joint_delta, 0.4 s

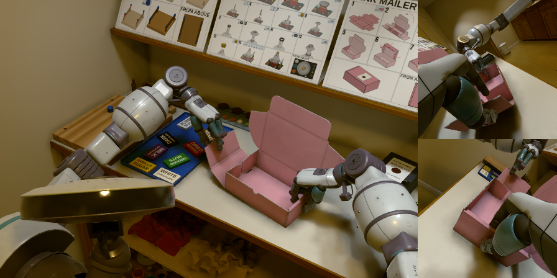R joints 116 44 -76 82 119 -67 -56, 825 -138 866, 1 15 -99, 6 99 15, 0, tips 21 48 154, 24 76 154, 9 56 80. L joints 104 33 -39 62 114 -99 -70, 850 199 946, -7 -39 -92, 17 90 -39, 18, tips 22 -31 153, 23 -85 155, 9 -54 93. Torso joints 281. Base. Camera -223 -468 1852, 69 44 -57, 54 -84 0

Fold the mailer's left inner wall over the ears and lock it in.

R497499500497502501498501t501512496i501495498m500499500 L500500500500500500500493t500495500i501505500m500500500 B500500500
